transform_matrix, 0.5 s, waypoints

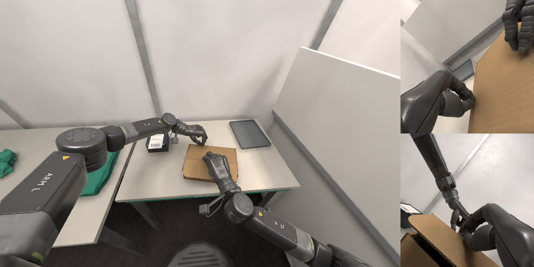R 424 -62 168, 78 22 -58, 56 16 81, 0, tips 16 47 121, 25 54 126, 6 51 125, -10 41 59, -21 41 54. L 566 -54 121, 4 -31 -95, -13 94 -31, 0, tips 14 -42 124, 23 -50 125, 6 -50 126, -10 -40 63, -21 -39 56. Base. Camera 79 -7 644, 73 -6 -68, -8 -100 0
right matrix: -0.271 0.559 0.783 0.424 0.963 0.156 0.221 -0.062 0.001 0.814 -0.581 0.168; gripper: 0.000; thumb: 0.016 0.047 0.121; index: 0.025 0.054 0.126; middle: 0.006 0.051 0.125; ring: -0.010 0.041 0.059; little: -0.021 0.041 0.054
left matrix: -0.991 -0.126 0.036 0.566 -0.130 0.943 -0.306 -0.054 0.005 -0.308 -0.951 0.121; gripper: 0.000; thumb: 0.014 -0.042 0.124; index: 0.023 -0.050 0.125; middle: 0.006 -0.050 0.126; ring: -0.010 -0.040 0.063; little: -0.021 -0.039 0.056
base: 0.000 0.000 0.000

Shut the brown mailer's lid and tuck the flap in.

right matrix: -0.271 0.525 0.807 0.428 0.963 0.146 0.228 -0.062 0.002 0.838 -0.545 0.156; thumb: 0.016 0.054 0.120; index: 0.022 0.045 0.123; middle: 0.006 0.046 0.122; ring: -0.010 0.042 0.058; little: -0.022 0.041 0.052
left matrix: -0.991 -0.126 0.035 0.567 -0.131 0.943 -0.306 -0.053 0.005 -0.308 -0.951 0.121; thumb: 0.016 -0.045 0.123; index: 0.024 -0.048 0.124; middle: 0.006 -0.048 0.124; ring: -0.010 -0.040 0.061; little: -0.021 -0.040 0.055
